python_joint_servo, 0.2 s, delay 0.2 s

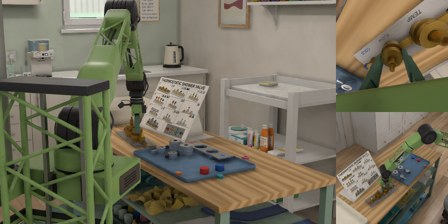R joints -14 58 81 0 41 -98, 982 226 51, 0 0 -100, 93 37 0, 48. Torso joints 726. Base. Camera -1179 -705 628, 92 33 -20, 34 -94 0
arm.servo_j([-0.242, 1.018, 1.406, -0.005, 0.718, -1.706])
arm.gripper.move(0.048)
torso.move(0.726)
base.move(0.000, 0.000, 0.000)

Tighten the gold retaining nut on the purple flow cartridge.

arm.servo_j([-0.241, 1.016, 1.410, -0.003, 0.713, -1.033])
arm.gripper.move(0.037)
